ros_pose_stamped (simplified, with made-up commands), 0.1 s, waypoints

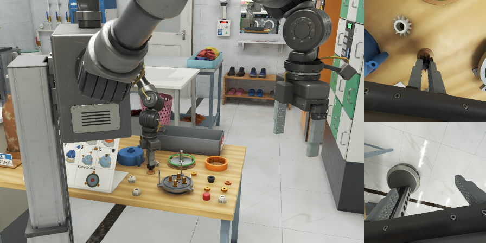R 416 -478 505, 0 0 -100, 0 -100 0, 110. L 283 411 55, 0 0 -100, 27 -96 0, 13. Base. Camera 30 -1045 765, 25 91 -33, 96 -26 1
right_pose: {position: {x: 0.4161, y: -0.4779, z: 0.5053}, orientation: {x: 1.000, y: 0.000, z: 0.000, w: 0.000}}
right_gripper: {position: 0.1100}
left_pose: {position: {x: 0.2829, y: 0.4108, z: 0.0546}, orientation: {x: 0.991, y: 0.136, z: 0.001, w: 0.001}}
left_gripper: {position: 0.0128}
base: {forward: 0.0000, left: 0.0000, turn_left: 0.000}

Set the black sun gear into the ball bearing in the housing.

right_pose: {position: {x: 0.4160, y: -0.4781, z: 0.5050}, orientation: {x: 1.000, y: 0.000, z: 0.000, w: 0.000}}
left_pose: {position: {x: 0.3064, y: 0.3627, z: 0.1165}, orientation: {x: 0.991, y: 0.136, z: 0.002, w: 0.001}}
left_gripper: {position: 0.0000}
base: {forward: -0.0004, left: 0.0000, turn_left: 0.000}
